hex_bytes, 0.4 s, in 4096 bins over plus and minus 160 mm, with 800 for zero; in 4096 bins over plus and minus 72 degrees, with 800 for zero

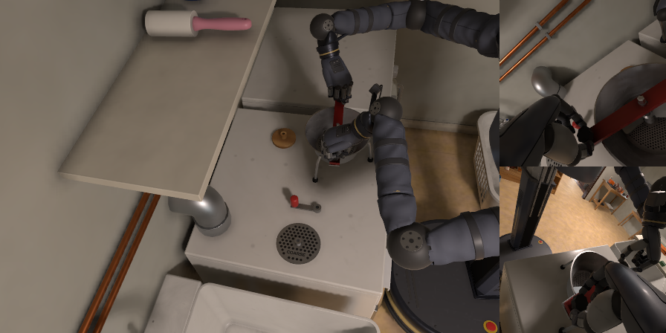R 170 896 879, 0 100 -1, 35 -1 -94, 15, tips 16 26 125, 15 66 125, 6 44 74, -10 40 66, -21 39 59. L 126 895 660, 0 100 1, 98 1 -17, 11, tips 14 -29 125, 15 -67 127, 6 -44 74, -10 -41 66, -21 -39 59. Base. Camera 1915, -11 81 58, 99 13 0

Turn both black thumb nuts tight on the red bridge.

7FB7FB8077FE7FEA60FFF8078957DA80E7787E38047FF7BF8017FE7CC80B8057CE8038008088037FDA5EFFF8077907D680C87A7D08057F77E18018007D78097FF7E1800800800
